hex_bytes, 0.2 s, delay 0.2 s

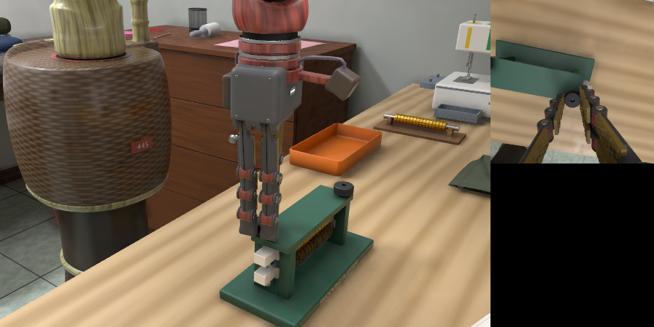R 25 268 498, 0 100 1, -38 1 -92, 25. Camera 383, 0 38 93, 100 -1 0

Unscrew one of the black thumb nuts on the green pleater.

7FD8047FE7FE7F52A5E1F
